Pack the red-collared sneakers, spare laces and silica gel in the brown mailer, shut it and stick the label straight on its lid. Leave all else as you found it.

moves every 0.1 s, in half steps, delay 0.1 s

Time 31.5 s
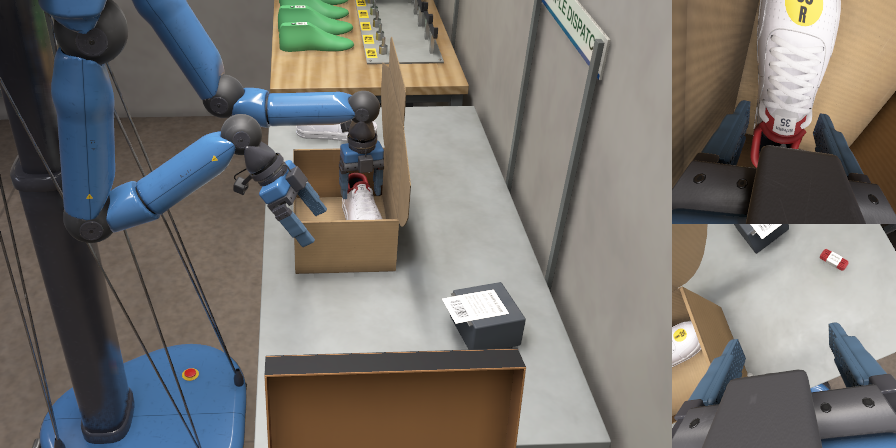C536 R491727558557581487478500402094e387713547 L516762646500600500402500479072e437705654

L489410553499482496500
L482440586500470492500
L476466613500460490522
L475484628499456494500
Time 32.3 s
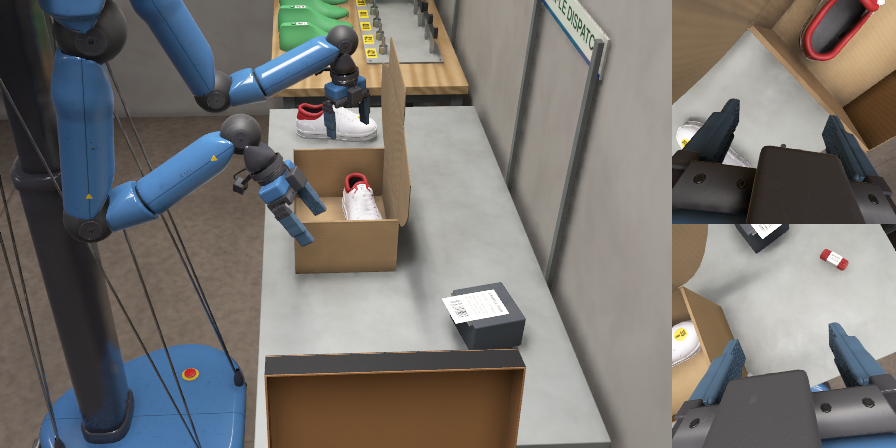C536 R491727558557581487478500402094e387713547 L509741685508600501423507437094e430707667

L479516626499456506500
L479518626499456506500
L479518626499456506500
L477520626499456504500
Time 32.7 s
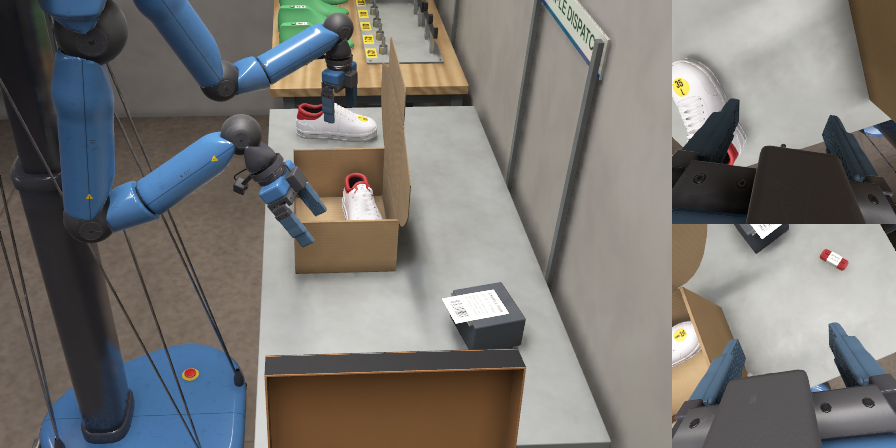C536 R491727558557581487478500402094e387713547 L504745713503600501448502414094e433705677

L478522624500458502500
L478526620500458502500
L480526614500460502500
L484520593502468500500
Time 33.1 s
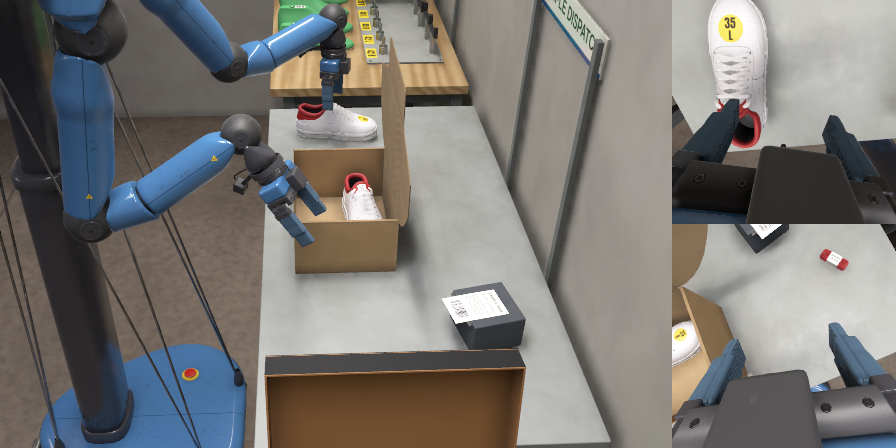C536 R491727558557581487478500402094e387713547 L499750740500600500479500402094e437698691

L488514565502478498500
L495508534502488498500
hold
hold
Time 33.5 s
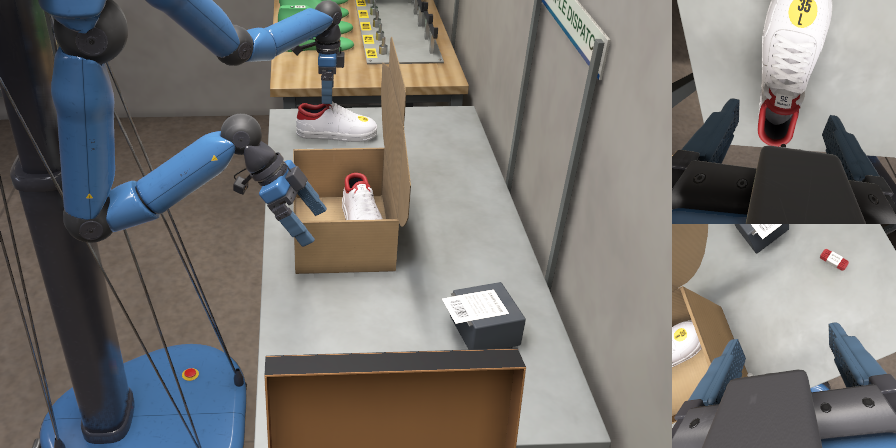C536 R491727558557581487478500402094e387713547 L496754755500600500497500400094e439693700

hold
L498524500500504500500
L496548501500506500500
L496564501500506500500
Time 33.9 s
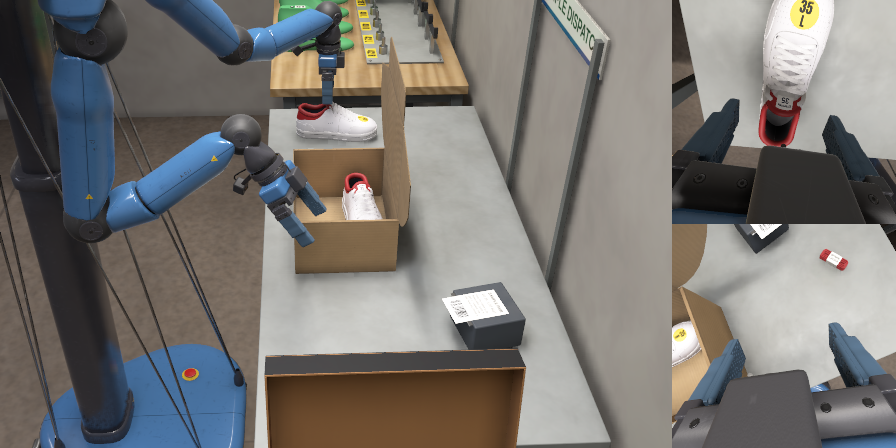C536 R491727558557581487478500402094e387713547 L496756755500600500496500400094e439693700

L498568502500504500500
L498558500
L500544500500502500500
L500536500
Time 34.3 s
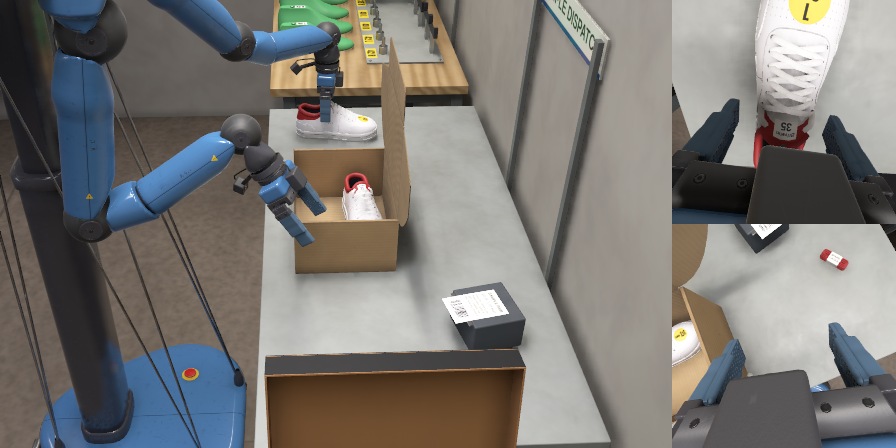C536 R491727558557581487478500402094e387713547 L495770756500600500493500400094e440691701

L500528500
L500516500
hold
hold
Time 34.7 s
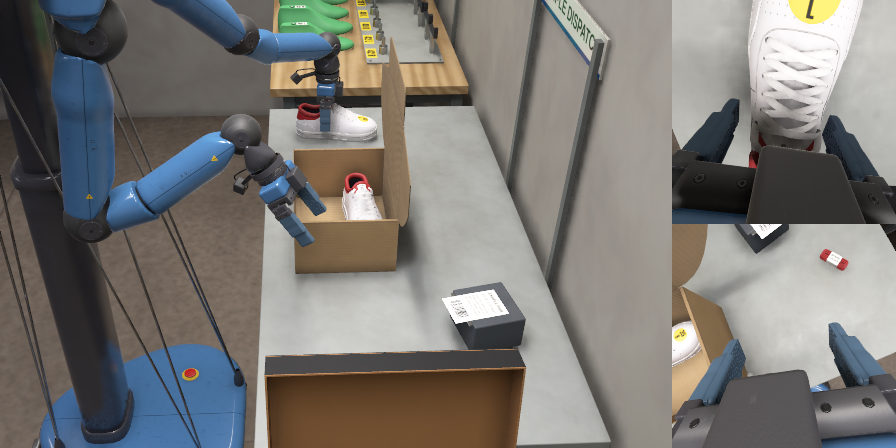C536 R491727558557581487478500402094e387713547 L495776756500600500492500400094e442688704

L500498500500500500460
L500500500500500500460
L500500500500500500460
hold
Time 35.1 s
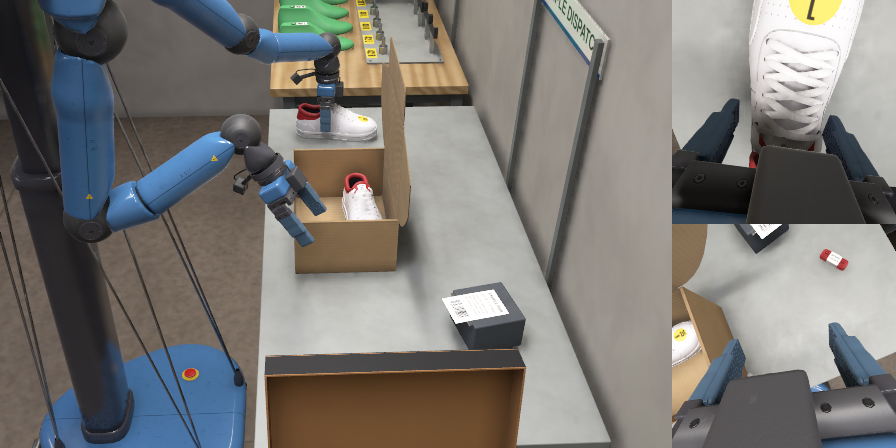C536 R491727558557581487478500402094e387713547 L495776756500600500492500400091e442688704

L500498500500500500462
hold
hold
hold
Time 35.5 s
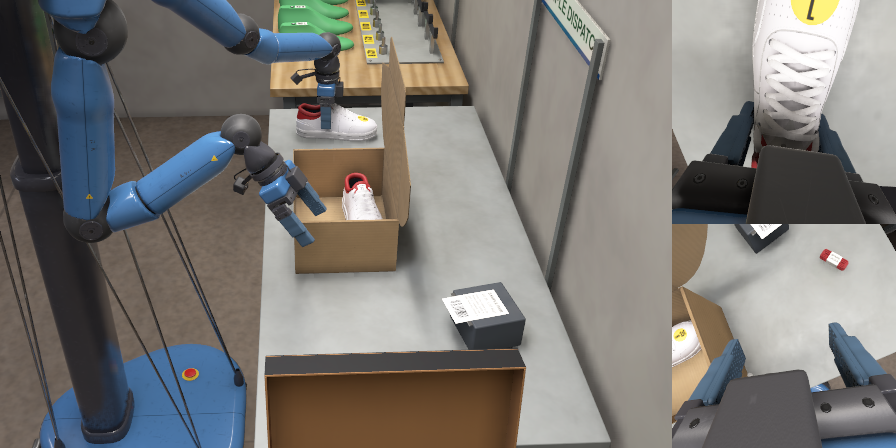C536 R491727558557581487478500402094e387713547 L495776756500600500492500400061e442688704

hold
hold
hold
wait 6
L500466500
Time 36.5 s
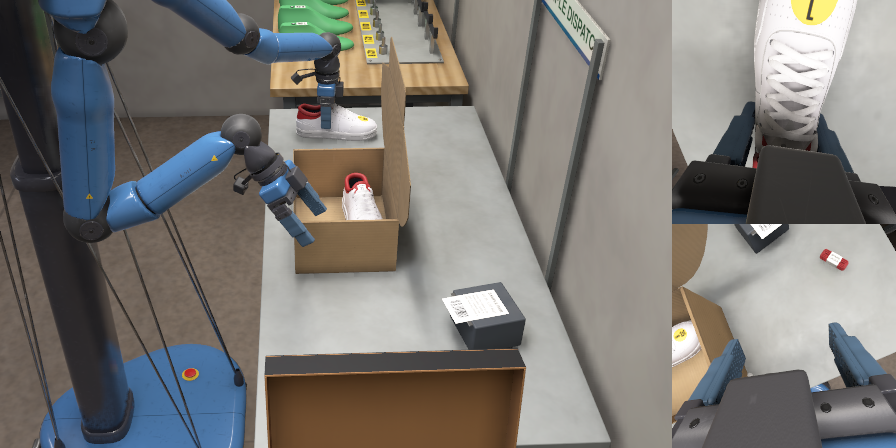C536 R491727558557581487478500402094e387713547 L495776756500600500492500400059e442688704

L500434500
L500414492502504498500
L499404477503508497500
L497406456506518493500
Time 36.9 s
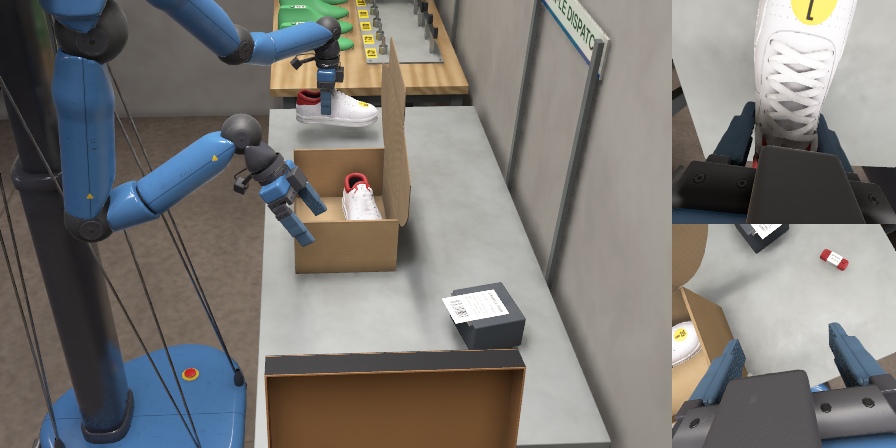C536 R491727558557581487478500402094e387713547 L495762754500600501490501401059e439693700

L495412440510526490500
L496416421511532488500
L497418409511538488500
L497428397511542488500
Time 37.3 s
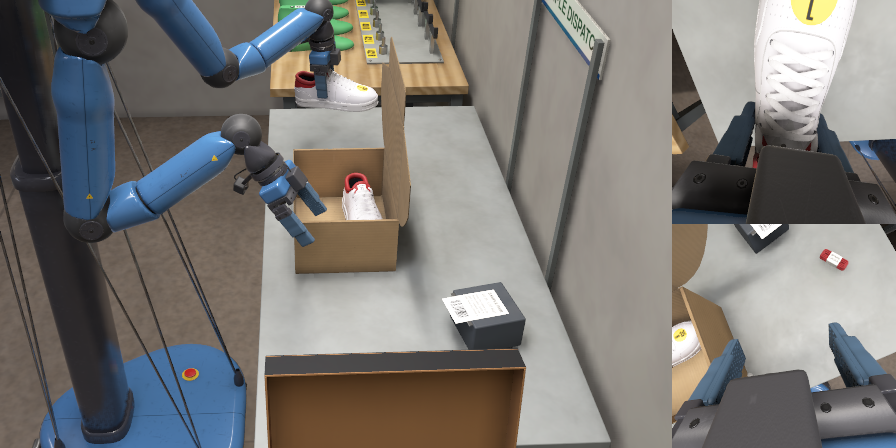C536 R491727558557581487478500402094e387713547 L495742740509599507470510405059e431702688

L500444387510546490500
L501460380508548491500
L502474376508548491500
L503486372506550493500
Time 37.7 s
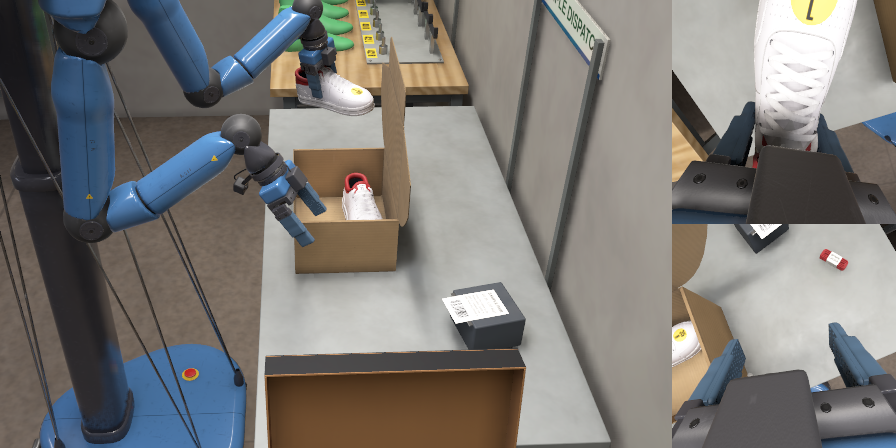C536 R491727558557581487478500402094e387713547 L495731715520598510441520422059e422709675

L503494370505550495500
L503500370505550495500
L503502370505550497500
L504506368504550499500
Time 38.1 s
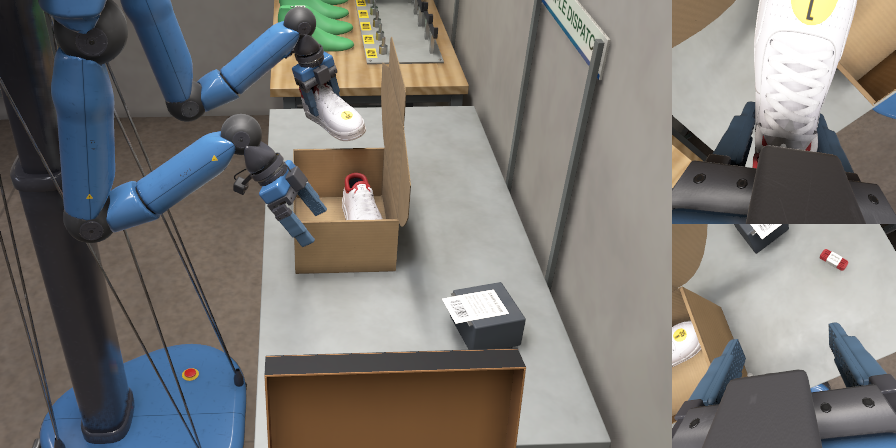C536 R491727558557581487478500402094e387713547 L495730687526596507417526450059e414712664

L501512369503550503500
L499518373503550507500
L500520375503548507500
L500520396501540506500
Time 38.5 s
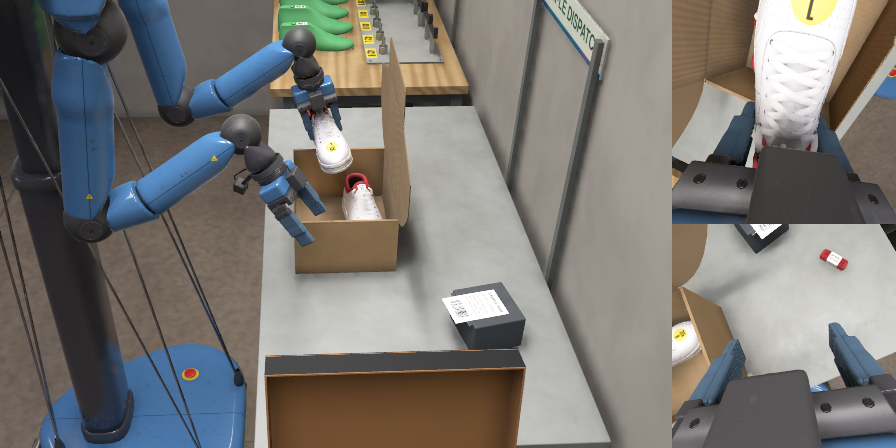C536 R491727558557581487478500402094e387713547 L495733659524597501404524485059e410713659

L498514422501530506500
L499508455499518504500
L499502484
hold
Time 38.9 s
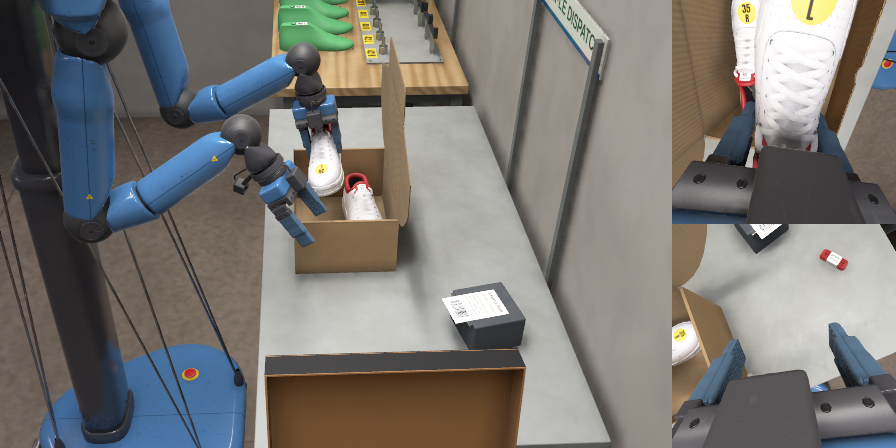C536 R491727558557581487478500402094e387713547 L495736645520598497402520503059e411713657

hold
L500498500
hold
L500498498
hold
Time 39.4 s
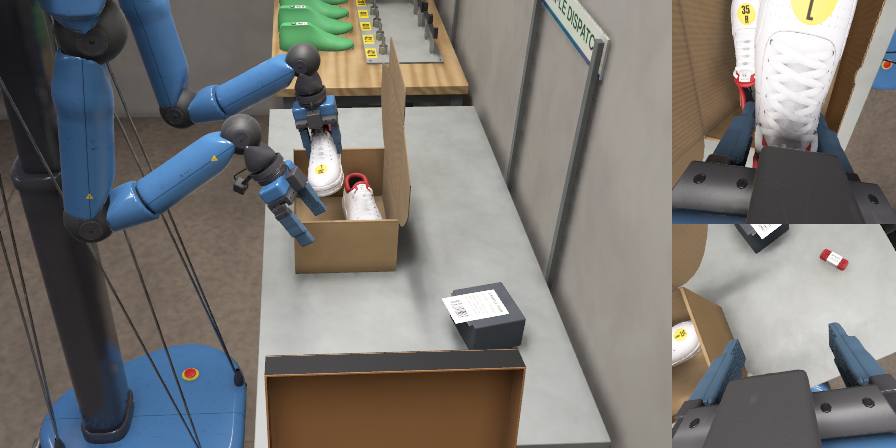C536 R491727558557581487478500402094e387713547 L495736645520598497402521503059e411713657

hold
L496530499501506513500
L492564500505512526500
L492582500504512528500
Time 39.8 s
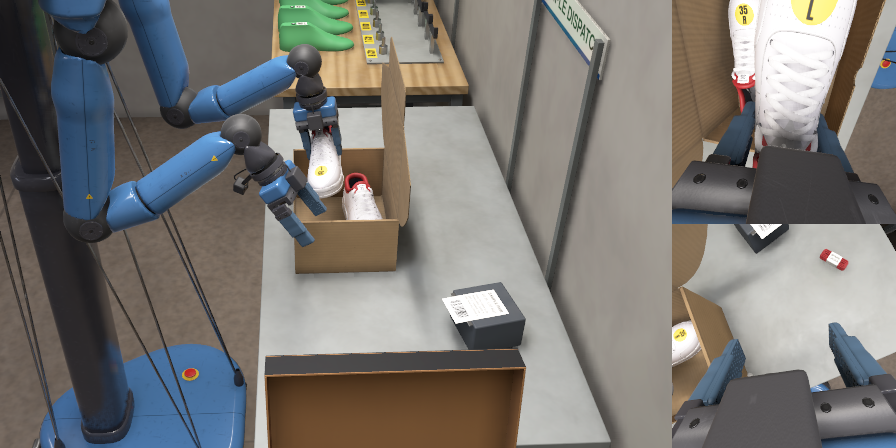C536 R491727558557581487478500402094e387713547 L495739645517599497402517505059e412713656

L494586501504510521500
L496590501501506513500
L498586500
L498570500
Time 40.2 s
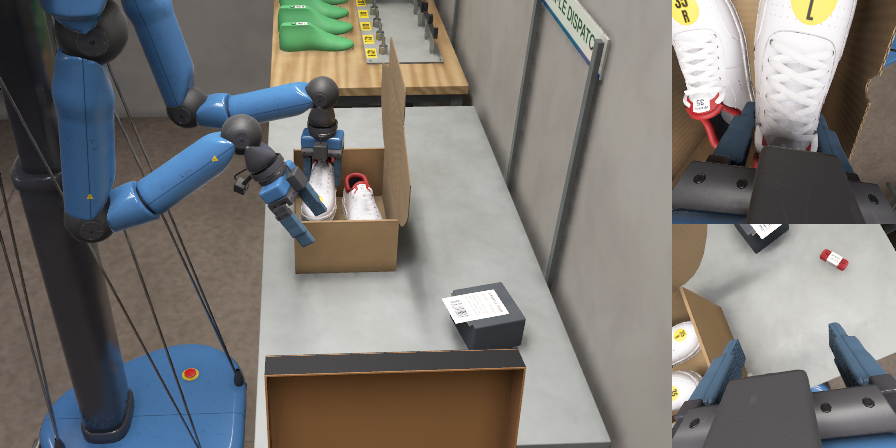C536 R491727558557581487478500402094e387713547 L494759645500600500401500513059e415712656

L498556502
L498544500
L498534500500500500513
L500518500
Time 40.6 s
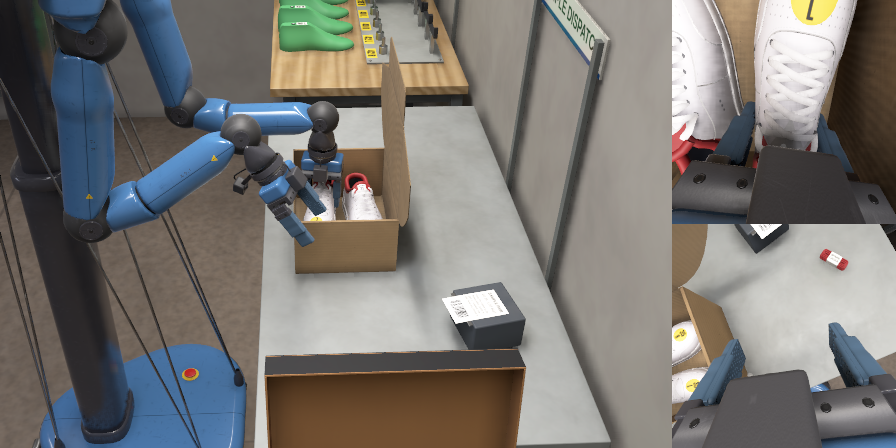C536 R491727558557581487478500402094e387713547 L493773645500600500401500513059e414712656

hold
hold
hold
hold
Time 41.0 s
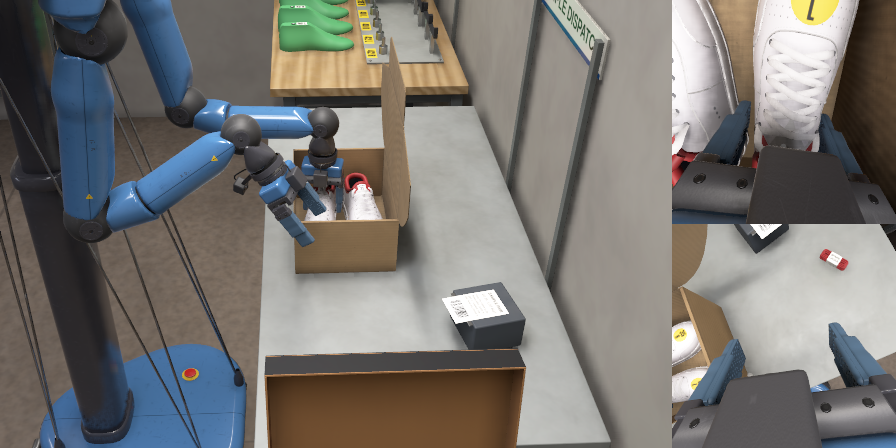C536 R491727558557581487478500402094e387713547 L493775645500600500401500513072e414712656

hold
hold
R514514483499492504466 L500468500501500496500
R530530464498484508500 L500432498499500494500
R544544446497478512500 L502402498498500491500
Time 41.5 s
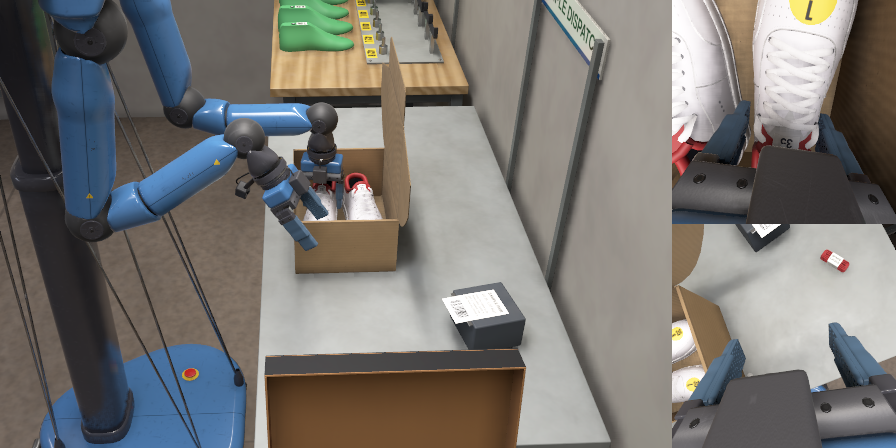C536 R493729556556582489483499402094e387713548 L493771645502600500401502513072e414713656

R555554434499472514500 L503386503498498489500
R561558427499468514500 L501388523499484487500
R559560425497468516500 L500406547497468485500
R559560427497468516500 L495436571495454487500
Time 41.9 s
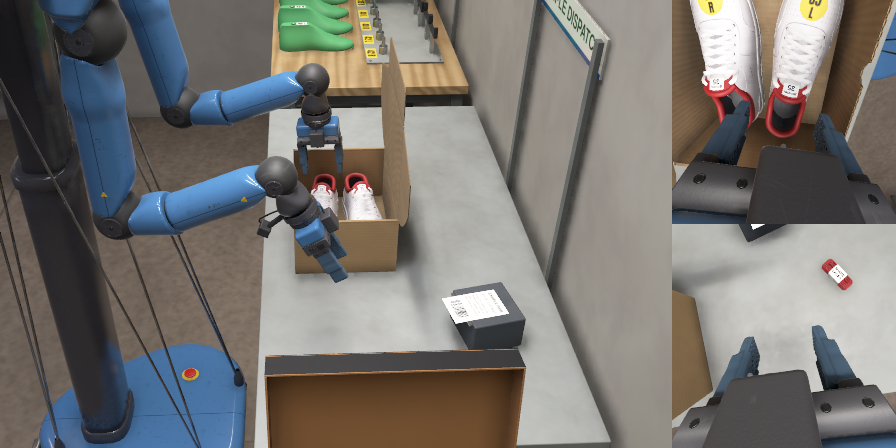C536 R505742541548587500505498400060e399714551 L494747648511599499401511504072e412713657

R559558427497468516500 L492462586492442488500
R559558427497468516500 L490478594494436491500
R559558427497468516500 L490484596493436492500
R556556428497470516500 L490488596493436494500
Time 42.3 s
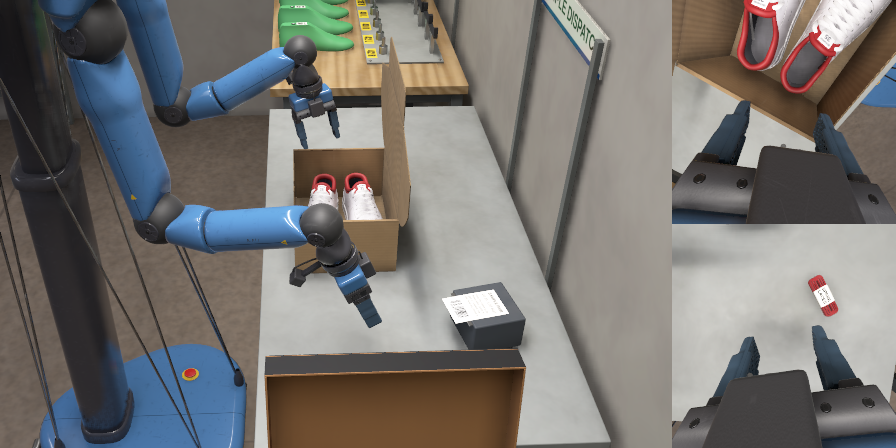C536 R518755524536593509529498404060e419712545 L492739667520598501410519461072e408714659

R553552434497472514500 L490490594495438497500
R542542448496476509500 L490490594494438499500
R529530461496484507500 L490490596495436497500
R514514483497492505500 L487490598495436497500
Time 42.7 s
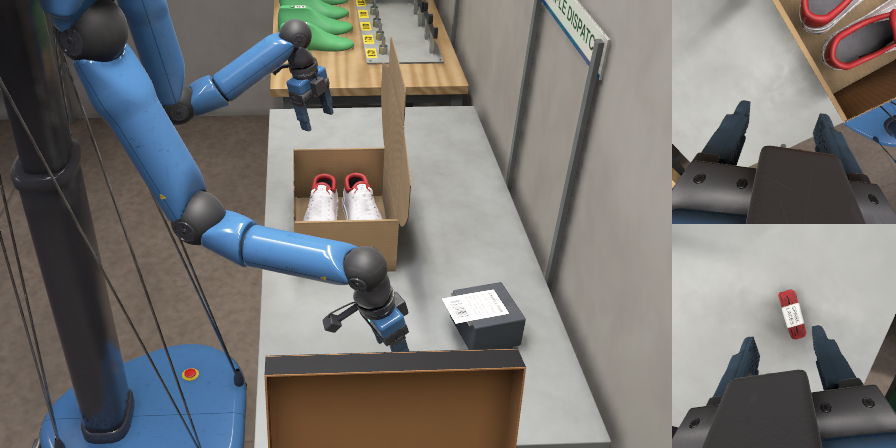C536 R529766511526596514548500412060e439705535 L490737688521598505439518423072e408713662

L485488597495436497500
L486486595495438495500
L487488589495440495500
R500500500 L490488574497450495500
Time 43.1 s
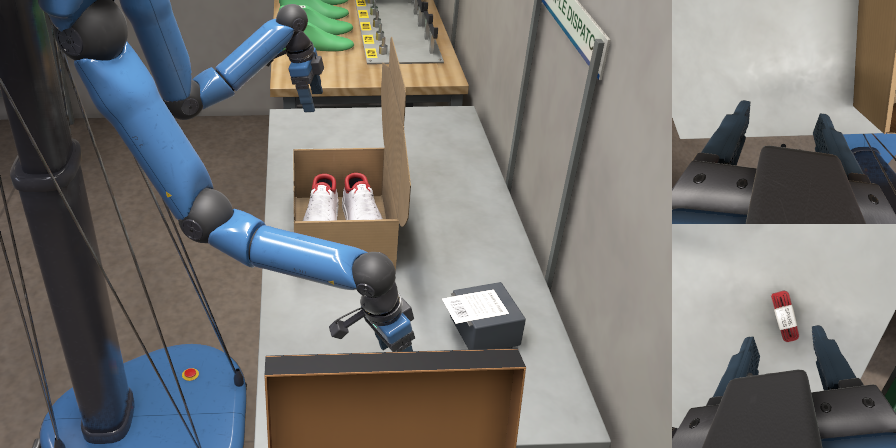C536 R530766510524596513549500413060e443702533 L487734709521597511482514403072e411713667

L494490556498462498500
L498494530498480500500
L498498508500494500500
hold
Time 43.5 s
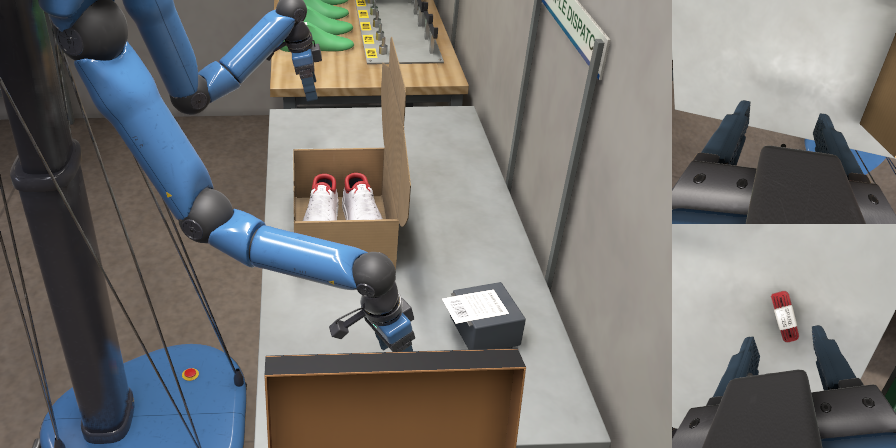C536 R530767510524596513549500413060e443702533 L486733719520597513506512401072e415711671

hold
R508526502500492500500
R515554505500486500500
R519560506
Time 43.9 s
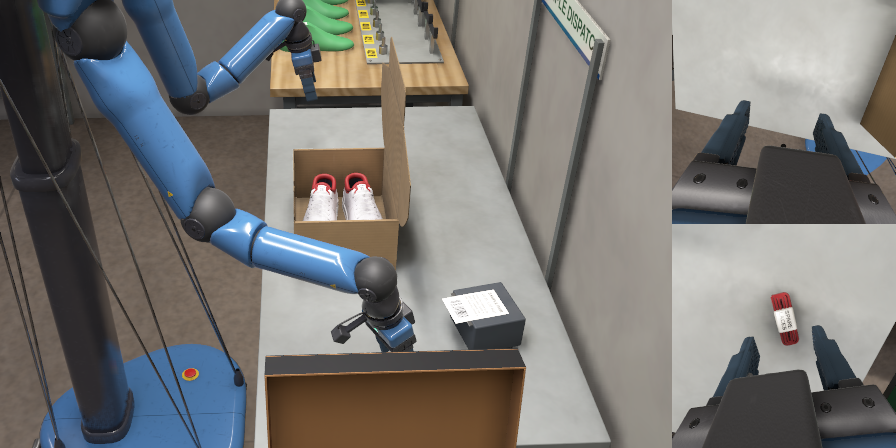C536 R531771510523596514553500415060e444702533 L485733719520597514506513401072e415712671

R515554507500496498500
R511544506
R507532506500500500500
R503516503
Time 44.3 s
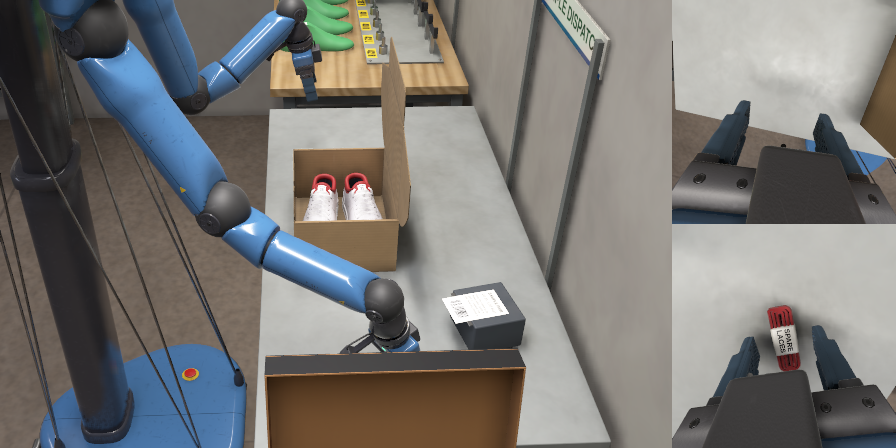C536 R534782511523596516555500417060e451697531 L486733719520597514506513401072e415712671

R500504502
hold
R500498500500500500462
hold
